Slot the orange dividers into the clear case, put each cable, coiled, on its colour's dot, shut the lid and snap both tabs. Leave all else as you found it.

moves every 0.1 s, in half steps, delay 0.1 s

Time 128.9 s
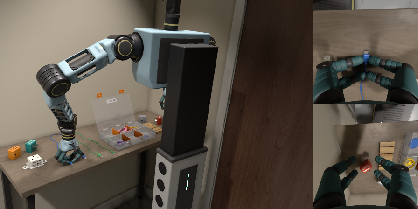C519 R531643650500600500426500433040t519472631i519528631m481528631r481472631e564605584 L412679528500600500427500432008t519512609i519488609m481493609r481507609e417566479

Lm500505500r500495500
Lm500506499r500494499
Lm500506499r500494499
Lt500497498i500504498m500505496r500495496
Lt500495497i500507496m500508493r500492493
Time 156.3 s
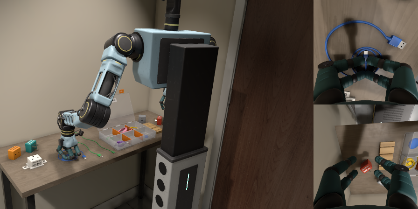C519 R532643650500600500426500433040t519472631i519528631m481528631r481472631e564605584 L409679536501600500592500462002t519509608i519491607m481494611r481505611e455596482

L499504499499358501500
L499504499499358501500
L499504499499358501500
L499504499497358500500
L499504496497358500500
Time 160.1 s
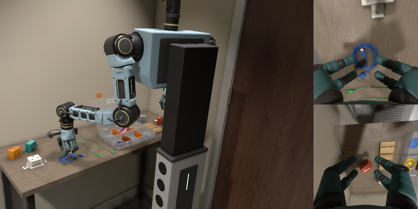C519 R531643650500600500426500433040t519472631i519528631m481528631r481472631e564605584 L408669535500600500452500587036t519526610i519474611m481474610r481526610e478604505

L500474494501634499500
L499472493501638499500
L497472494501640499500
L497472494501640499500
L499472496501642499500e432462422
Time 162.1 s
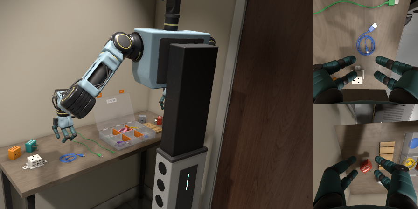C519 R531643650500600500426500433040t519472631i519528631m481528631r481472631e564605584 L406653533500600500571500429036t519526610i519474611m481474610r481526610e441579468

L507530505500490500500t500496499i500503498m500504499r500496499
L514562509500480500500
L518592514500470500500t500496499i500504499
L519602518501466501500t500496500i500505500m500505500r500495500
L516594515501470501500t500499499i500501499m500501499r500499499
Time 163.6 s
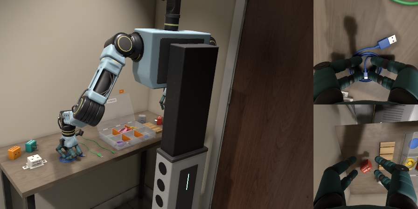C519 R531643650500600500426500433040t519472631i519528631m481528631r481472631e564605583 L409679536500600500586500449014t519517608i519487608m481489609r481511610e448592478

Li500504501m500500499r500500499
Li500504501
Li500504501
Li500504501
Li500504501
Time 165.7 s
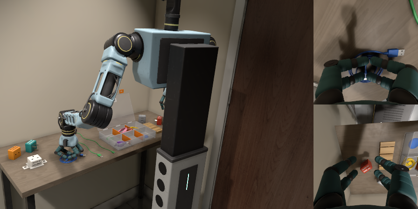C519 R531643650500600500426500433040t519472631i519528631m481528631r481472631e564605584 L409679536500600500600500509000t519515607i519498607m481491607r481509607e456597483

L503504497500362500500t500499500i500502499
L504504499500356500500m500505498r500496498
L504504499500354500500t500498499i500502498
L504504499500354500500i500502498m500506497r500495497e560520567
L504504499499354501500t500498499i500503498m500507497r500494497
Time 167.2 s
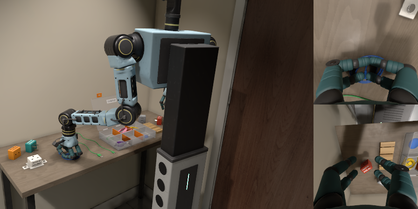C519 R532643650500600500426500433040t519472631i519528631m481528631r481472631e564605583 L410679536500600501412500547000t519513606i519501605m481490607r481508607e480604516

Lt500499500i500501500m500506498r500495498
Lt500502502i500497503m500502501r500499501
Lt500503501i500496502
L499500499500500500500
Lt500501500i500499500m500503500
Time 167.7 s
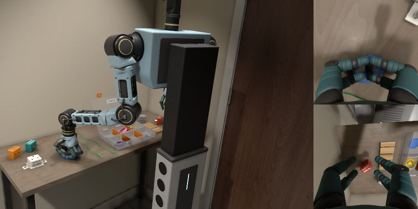C519 R532643650500600500426500433040t519472631i519528631m481528631r481472631e564605583 L410679536500600501409500542000t519515608i519498607m481490607r481508607e481604516

Lt500499500i500501500r500499500
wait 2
Lt500498499i500503498m500505498r500496498
L499504499t500498499i500502498
L499506499t500501500i500495500m500500499r500501499
L499508499t500504502i500486503m500494501r500507501
Lt500506502i500482503m500490502r500511502
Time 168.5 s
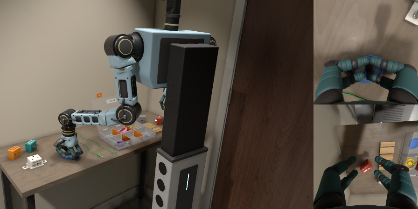C519 R532643650500600500426500433040t519472631i519528631m481528631r481472631e564605583 L410679536500600501409500542003t519514607i519495607m481490607r481509607e481604516

L499494499i500486502m500489503r500511502e499500493
L499466499500502500500t500506503i500487503m500493502r500506501e504500486
L500448497500510500500t500511503i500484502m500492500r500508500e505500479
L500450497500526500500t500509502i500489502m500493501r500507501
L502466496500546500500t500505501i500494501
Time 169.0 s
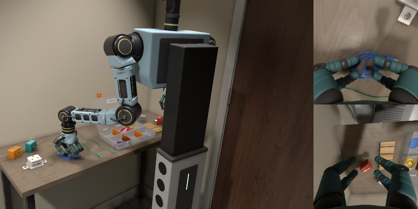C519 R531643650500600500426500433040t519472631i519528631m481528631r481472631e564605584 L409673537500600501412500547034t519525610i519475610m481477610r481523609e481604514

L499478496500568500500i500499501
L499482496500586500500
L496478496500606500500e469496431
L497476494501620501500e462492419
L499474493501632501500e454486410
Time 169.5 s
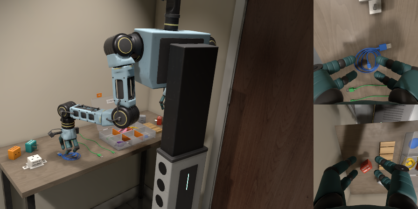C519 R531643650500600500426500433040t519472631i519528631m481528631r481472631e564605584 L409668536500600500457500590036t519526611i519474610m481474610r481525610e477604502

L500474494503638500500e448480412
L499472496500642500500e441474413
L499472496500644500500
L497472494500646500500
L496472496501646499500
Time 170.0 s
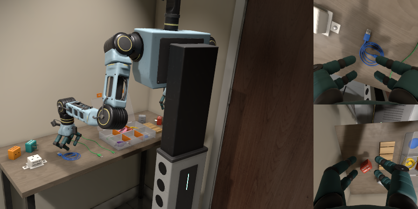C519 R531643650500600500426500433040t519472631i519528631m481528631r481472631e564605584 L408663535499600500555500584036t519526611i519474610m481474610r481525610e465598484

L496472496501644499500
L497470494501642499500
L497472494501642501500e422440444
L499472496501636501500
L497476497501624501500
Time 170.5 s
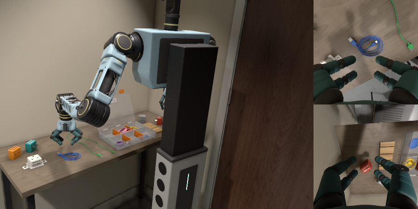C519 R531643650500600500426500433040t519472631i519528631m481528631r481472631e564605583 L408658534499600500600500506036t519526611i519474611m481474610r481525610e453590474

L499478499501608499500
L499482499501592499500
L500484497500574500500
L500488497500556500500
L501490499500538500500
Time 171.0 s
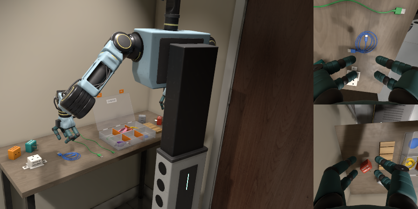C519 R531643650500600500426500433040t519472631i519528631m481528631r481472631e564605584 L407654534500600501577501436036t519526611i519474611m481474610r481525610e440578467

hold
hold
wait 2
Lt500501501i500499501m500499501r500501501
Lt500508509i500492509m500492509r500508509
Lt500521518i500478519m500478519r500522519
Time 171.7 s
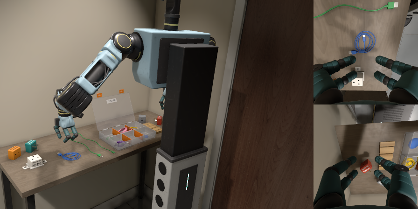C519 R531643650500600500426500433040t519472631i519528631m481528631r481472631e564605584 L407653534500600501571501429036t519526611i519474611m481474610r481526610e439577467

Lt500533518i500471519m500471519r500530519
Lt500531511i500469512m500469512r500531512
Li500481504m500481505r500519505
Li500488500m500487501r500512501
Lr500506500
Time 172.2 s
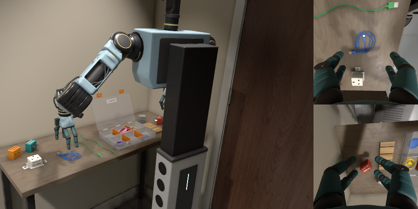C519 R531643650500600500426500433040t519472631i519528631m481528631r481472631e564605584 L407653534500600501571501429109t519564631i519439631m481440631r481560631e439577467

Li500497500
Lt500491500i500511500m500510500r500490500
Lt500488500i500513500m500512500r500488500
Lt500489500i500512500r500489500
Lt500490499i500511499m500509499r500490499
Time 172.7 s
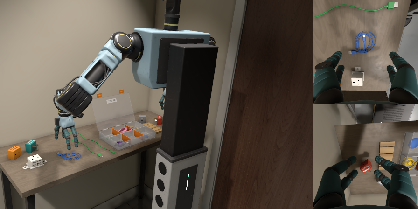C519 R531643650500600500426500433040t519472631i519528631m481528631r481472631e564605584 L407653534500600501571501429100t519558632i519442631m481441632r481558632e439577467

Lt500489500i500512500m500510500r500489500
Lt500489500i500512500m500511500r500489500
Lt500488500i500512500m500511500r500488500
Lt500489500i500512500m500510500r500489500
Lt500489500i500512500m500511500r500489500
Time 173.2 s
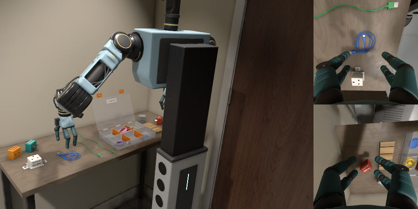C519 R531643650500600500426500433040t519472631i519528631m481528631r481472631e564605584 L407653534500600501571501429067t519542631i519459631m481456632r481543631e439577467

Lt500488500i500512500m500511500r500488500
Lt500488500i500512500m500511500r500488500
Lt500493500i500507500m500512500r500488500
Lt500494500i500505500m500511500r500494500
Li500504500m500506500r500494500
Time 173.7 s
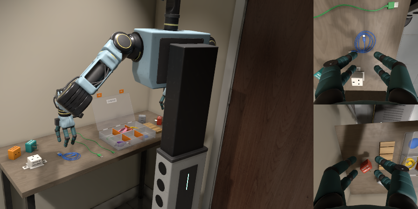C519 R531643650500600500426500433040t519472631i519528631m481528631r481472631e564605584 L407653534500600501571501429033t519524631i519475631m481473632r481525631e439577467

Lt500498499m500503499r500497499
Lt500499500m500502500r500498500
hold
Lm500502500
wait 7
L510514496490500504500t500503500i500497500m500497500r500502500
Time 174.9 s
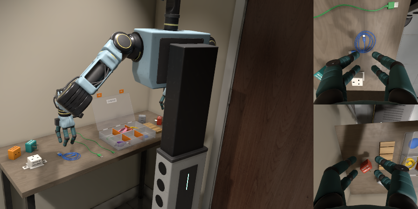C519 R531643650500600500426500433040t519472631i519528631m481528631r481472631e564605584 L407653534500600501571501429026t519521631i519479631m481479631r481522631e439577467

L517530492481502506500
L525544491473502509500r500502500
L527548491468502510500
L529550490467502511500
L527550491468502510500
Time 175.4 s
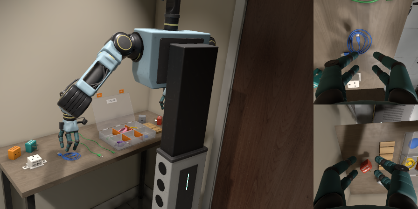C519 R531643650500600500426500433040t519472631i519528631m481528631r481472631e564605583 L411662532495598483570492429032t519524631i519476631m481476631r481524631e437582473

L523546493477502507500
L514544495486502505500
L509542498
L504538499
L503526500
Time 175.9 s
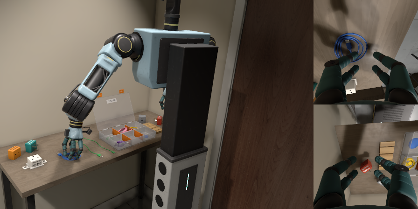C519 R531643650500600500426500433040t519472631i519528631m481528631r481472631e564605583 L414670531491596472570486430032t519524631i519476631m481476631r481524631e439587478

hold
hold
hold
L515502487
L528500475i500497502
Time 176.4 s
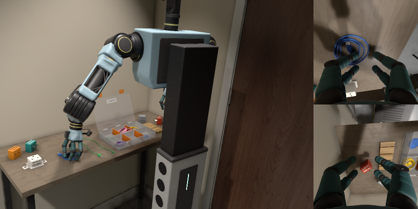C519 R531643650500600500426500433040t519472631i519528631m481528631r481472631e564605583 L414672531490596473570487430031t519524631i519477630m481476631r481524631e439588479

L540500461497500497500
L546500453
L549502447i500501501
L551502446496500498500
L552502447i500503501
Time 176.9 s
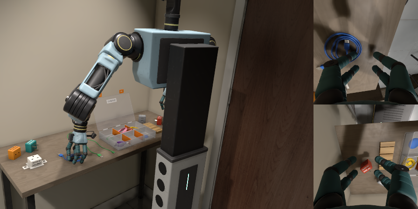C519 R531643650500600500426500433040t519472631i519528631m481528631r481472631e564605584 L422671523491596473570487430035t519524631i519473632m481476631r481524631e442584471

L551502449i500504500
L549504450
L546504453496500496500
L542502457i500504500
L534502463i500503500
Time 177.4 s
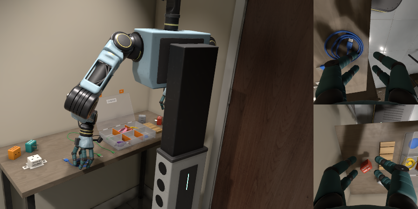C519 R531643650500600500426500433040t519472631i519528631m481528631r481472631e564605584 L431671514492596472570486430033t519524631i519475632m481476631r481524631e445579466

L530502468496500498500
L527502470496500498500
L521502478i500502500
L512502486i500502500
L506500495499500499500
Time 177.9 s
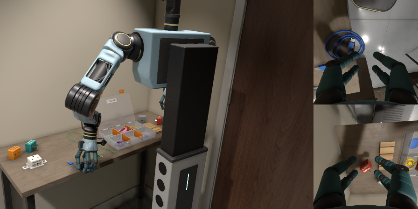C519 R531643650500600500426500433040t519472631i519528631m481528631r481472631e564605584 L436672508493595470570484430031t519524631i519478631m481476631r481524631e447576462

Li500499500
hold
hold
L497498503504500504500
L496500504509500510500
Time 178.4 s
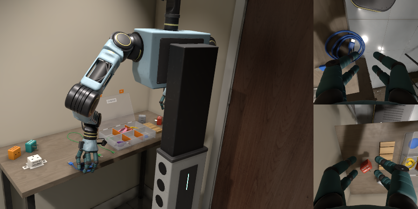C519 R531643650500600500426500433040t519472631i519528631m481528631r481472631e564605584 L437672508493595470570483430031t519524631i519477632m481476631r481524631e447576462

L496500504515500516500
L500504503520500522500
L503508497528500531500
L504512496538500539500i500499500
L506514495543500545500
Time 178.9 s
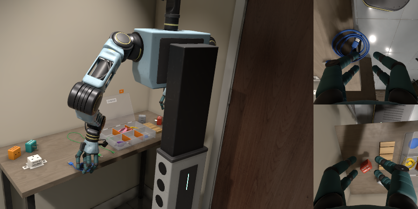C519 R531643650500600500426500433040t519472631i519528631m481528631r481472631e564605584 L435672509479596483571503430031t519524631i519477631m481476631r481524631e450573459

L506514495546500548500i500498500e588480472
L506514495547502549500e606488483
L504514496550502549500e619496495
L507514496549502548500e627506509
L512516495546502545500e605518521
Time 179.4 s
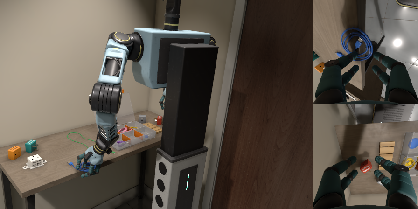C519 R531643650500600500426500433040t519472631i519528631m481528631r481472631e564605584 L434675509447584514562549439033t519524631i519476631m481476631r481524631e468569454

L514518495541502539500e563524524
L511516498535504533500e520530522
L506514500530504527500
L504510502524502521500t500494500i500505500m500506500r500494500
L500502503
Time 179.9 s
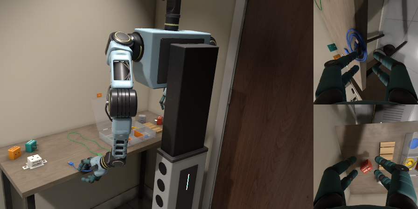C519 R531643650500600500426500433040t519472631i519528631m481528631r481472631e564605584 L436678508428560535544578456031t519523631i519476631m481477631r481523631e479575458

L498496504t500494500i500505500m500506500r500494500
L496492504t500494500i500506500m500506500r500494500
L496494504t500494500i500505500m500506500r500494500
L497494503t500494500i500505500m500506500r500494500
L497494503t500494500i500506500m500506500r500494500
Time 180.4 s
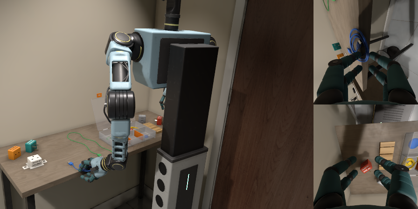C519 R532643650500600500426500433040t519472631i519528631m481528631r481472631e564605584 L435677509427557537542581458013t519513631i519484631m481486631r481514631e479576459

L497494503t500494500i500506500m500506500r500494500
L497494503t500494500i500506500m500506500r500494500
L497494503t500494500i500506500m500506500r500494500
L497494503t500494500i500506500m500506500r500494500
Lt500494499i500507499m500506499r500494499
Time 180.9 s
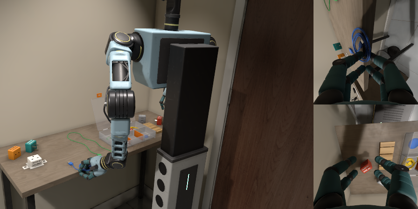C519 R532643650500600500426500433040t519472631i519528631m481528631r481472631e564605584 L435676510427557537542581458001t519506632i519489632m481493632r481507632e479575458

L499496501i500508499m500507499r500493499
Li500507497m500506498r500494498
Lt500491496i500512495m500511495r500489495
Lt500488494i500517492m500516492r500484492
Lt500487494i500519491m500517491r500483491
hold
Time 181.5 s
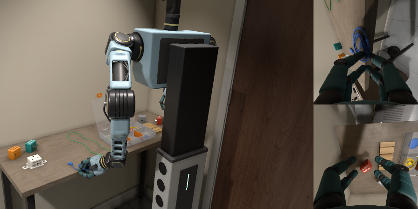C519 R531643650500600500426500433040t519472631i519528631m481528631r481472631e564605584 L435675510427557537542581458000t519504632i519490633m481494632r481505633e479575458

L501500501
hold
hold
L499500501
hold
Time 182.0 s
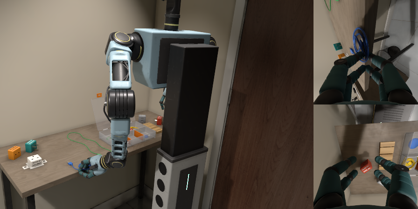C519 R531643650500600500426500433040t519472631i519528631m481528631r481472631e564605584 L435675510427557537542581458000t519503632i519490633m481494632r481505632e479575458

L499500501
hold
hold
L498488504
L495474507
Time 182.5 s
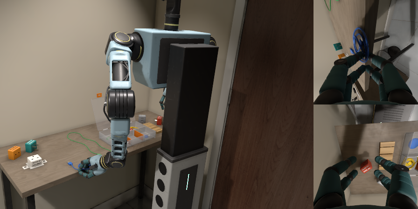C519 R531643650500600500426500433040t519472631i519528631m481528631r481472631e564605584 L434675510427557537542581458000t519503632i519490633m481494632r481505632e479575458

L492458510t500490496i500516493m500515493r500485493
L487454512501500501500t500492496i500513494m500512494r500488494
L490466509i500514494r500487494
L494482505m500513494
Lt500494498i500511496m500510496r500491496
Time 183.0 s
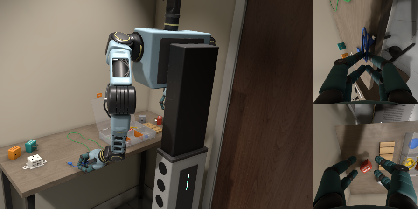C519 R531643650500600500426500433040t519472631i519528631m481528631r481472631e564605583 L433668512427557537542581458000t519503632i519490633m481494632r481505632e479570455

hold
Lt500494497
Lt500493497
Lr500490496
hold
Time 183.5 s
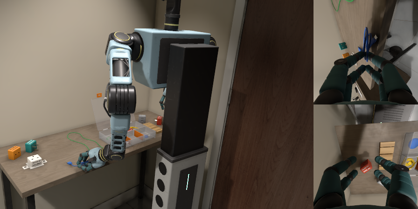C519 R531643650500600500426500433040t519472631i519528631m481528631r481472631e564605584 L433668512426557537542581459000t519503632i519490633m481494633r481505633e479570455

hold
hold
hold
hold
L488476511
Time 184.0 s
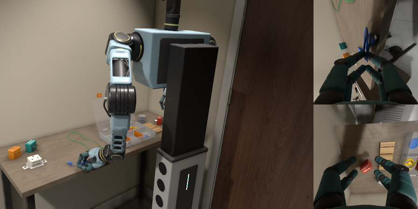C519 R531643650500600500426500433040t519472631i519528631m481528631r481472631e564605584 L433668512426557537542581459000t519503632i519490633m481494633r481506633e479570455

L475452526e447476480
L467432538496500493500e374462474
L469428544488502484500e320454482
L478438541479504471500i500512495m500511495r500489495e306448503
L488448540474504462500t500491496i500514494m500513494r500487494e316444523
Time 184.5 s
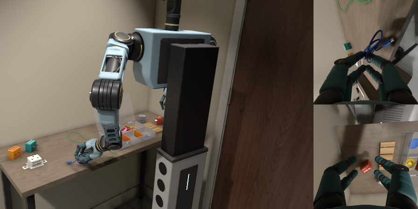C519 R532643650500600500426500433040t519472631i519528631m481528631r481472631e564605583 L427657518430561536545578456000t519503632i519490633m481494633r481506633e456562452

L495454542471506456500t500491495i500515493m500514493r500486493e328442545
L498454542471506453500t500490495i500516492m500515492r500485492e334436567
L499456541471506453500t500489495i500518492m500517492r500484492e331426596
L501458543474508453500t500489494m500517491r500483491e318402648
L499458544474508453500e332380687
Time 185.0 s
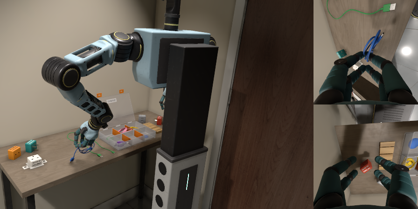C519 R531643650500600500426500433040t519472631i519528631m481528631r481472631e564605583 L427649525452584524562553442000t519503632i519490633m481494632r481505633e427552461

L492456539473506455500e379368679
L490456536470506455500
L491454538473504455500i500518492
L494458535477504459500
L494464532483502467500
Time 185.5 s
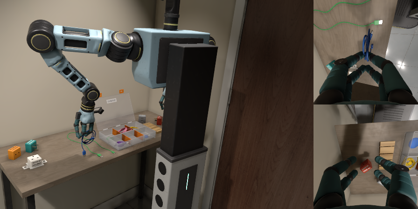C519 R531643651500600500426500433040t519472631i519528631m481528631r481472631e564605583 L427641533484598508570517431000t519503632i519491633m481494632r481505632e403527495

L496476525490502477500
hold
Lt500491496i500514494m500513494r500487494
Lt500493498i500510496m500510496r500490496
hold
